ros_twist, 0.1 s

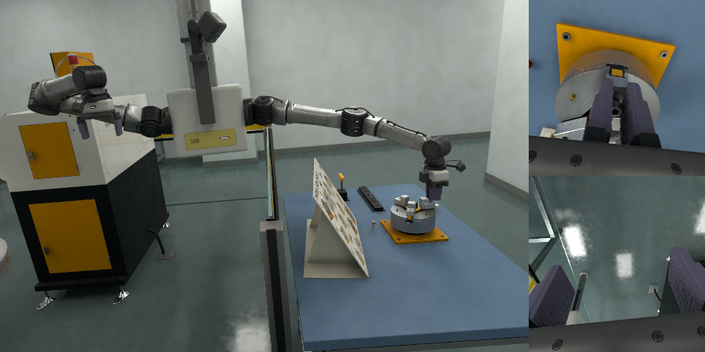R 364 -325 463, 0 0 -100, 0 -100 0, 94. L 440 771 134, 0 0 -100, 99 -11 0, 12. Base. Camera 1543 86 628, -95 8 -30, 11 99 -9

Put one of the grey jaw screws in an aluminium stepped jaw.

right_twist: {linear: {x: 0.000, y: 0.000, z: 0.000}, angular: {x: 0.00, y: 0.00, z: 0.00}}
right_gripper: {position: 0.094}
left_twist: {linear: {x: -0.001, y: -0.001, z: -0.023}, angular: {x: 0.00, y: 0.00, z: 0.00}}
left_gripper: {position: 0.000}
cmd_vel: {linear: {x: 0.000, y: 0.000}, angular: {z: 0.00}}
